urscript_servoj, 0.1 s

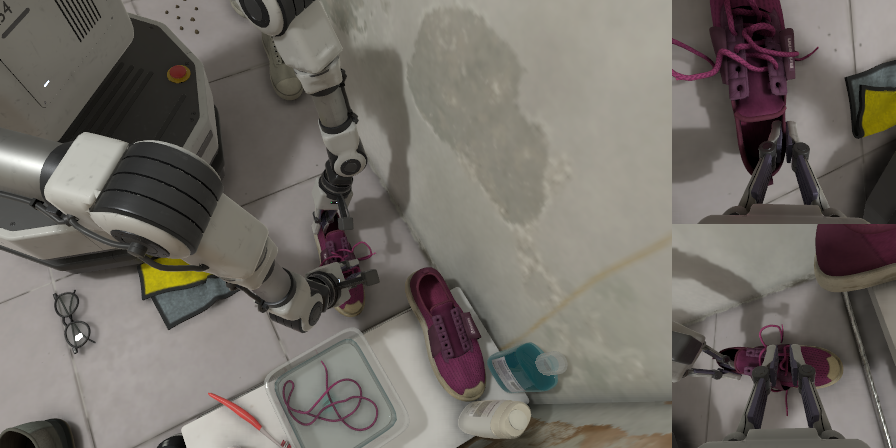R joints 100 -3 81 98 -38 57, 642 -90 127, 30 62 -72, 61 -71 -35, 15. L joints 96 -20 75 52 -30 -88, 538 6 63, -11 -35 -93, -85 -45 27, 4. Torso joints 30. Camera 648 -360 947, -8 40 -91, 95 32 5
servoj([1.7367, -0.0483, 1.4113, 1.7191, -0.6706, 1.0005]) # right
rq_move(215) # right
servoj([1.6785, -0.3491, 1.3044, 0.9041, -0.5278, -1.5293]) # left
rq_move(246) # left
set_torso([0.030])

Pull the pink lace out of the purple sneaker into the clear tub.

servoj([1.6981, -0.0435, 1.4096, 1.9215, -0.6884, 0.8839]) # right
servoj([1.6802, -0.3486, 1.3075, 0.9142, -0.5258, -1.5406]) # left
rq_move(254) # left
